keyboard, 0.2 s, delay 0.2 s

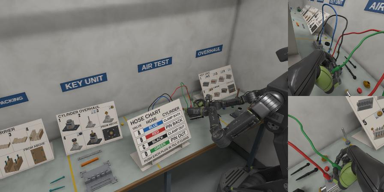R 394 983 1403, -85 49 17, 21 2 98, 2, tips 18 35 107, 20 57 107, 6 46 62, -10 44 55, -22 42 51. L 312 933 1276, -26 50 83, 97 11 23, 1, tips 18 -35 106, 20 -57 107, 7 -45 62, -10 -44 56, -22 -42 51. Base. Camera 1055, -2 52 85, 100 5 0

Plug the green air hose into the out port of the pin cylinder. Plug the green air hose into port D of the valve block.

R> d4 f2 s2 x2 thumb 0 3 -2 middle 0 -1 1 L> x1
